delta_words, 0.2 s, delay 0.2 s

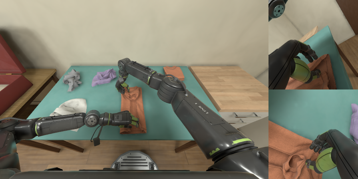R -62 510 440, 44 89 -4, -89 45 8, 29, tips 15 25 124, 21 68 125, 4 68 125, -13 69 122, -28 71 110. L -5 521 190, 52 85 5, -85 52 -10, 27, tips 15 -26 124, 24 -68 125, 6 -68 125, -10 -40 66, -21 -39 59. Base. Head 0 48. Camera 1369, 0 74 67, 100 0 0

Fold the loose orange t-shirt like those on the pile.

R right 20 up 35 near 3 tipaway 2 cw 10 tipleft 10t500500500m500501500r500499500l500500500 L left 32 up 23 away 6 tipnear 2 ccw 9 tipleft 9 open 1t500500500i500500500m500500500r500500499l500500500 B500500500 E501500
